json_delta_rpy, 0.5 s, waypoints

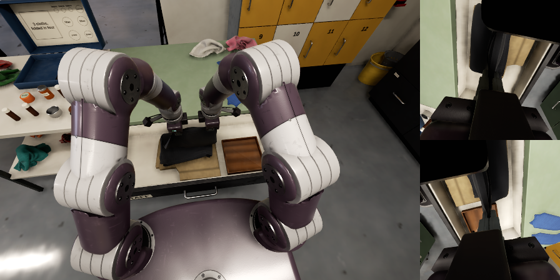R 460 -75 240, 18 0 -98, 98 -1 18, 5. L 459 56 239, 18 -1 -98, -98 0 -18, 10. Base. Head -8 58. Camera 11 -10 867, 52 -7 -85, -14 -99 0

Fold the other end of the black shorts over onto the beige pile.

{"right": {"position": {"x": -24.1, "y": 0.0, "z": -30.4}, "rotation": {"roll": 0.0, "pitch": -2.4, "yaw": 0.1}, "grip": 0.05}, "left": {"position": {"x": -22.6, "y": 0.8, "z": -30.7}, "rotation": {"roll": 0.4, "pitch": -3.1, "yaw": 0.0}, "grip": 0.06}, "base": {"forward": 0.2, "left": 0.0, "turn_left": 0.0}}
